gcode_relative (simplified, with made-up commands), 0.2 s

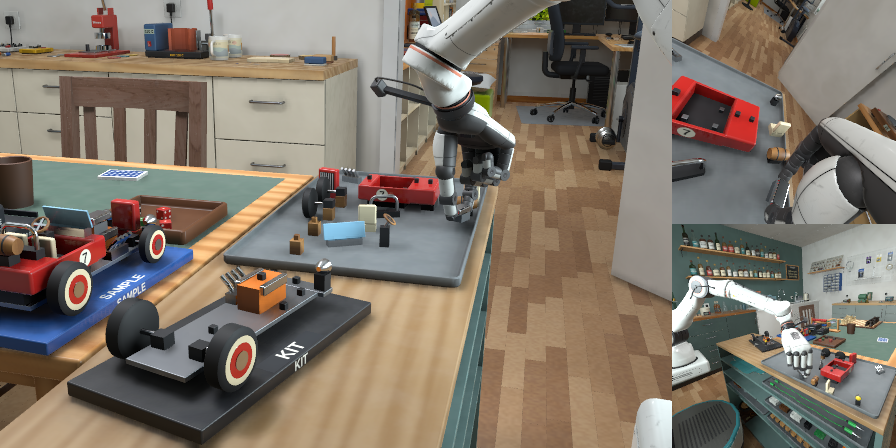R 442 -642 790, -1 0 -100, -34 -94 0, 18, tips 22 39 176, 22 94 178, 9 62 96, -14 57 86, -30 57 77. Base. Camera 270 585 1137, 29 -91 -30, -95 -31 1

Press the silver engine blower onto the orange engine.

G91 G1 X0.0 Y0.1 Z13.2 A0.0 B0.0 C0.0 S3.4
M100 (middle) 0.2 0.0 -1.5
M100 (ring) 0.1 0.1 -1.4
M100 (little) 0.1 0.1 -1.2
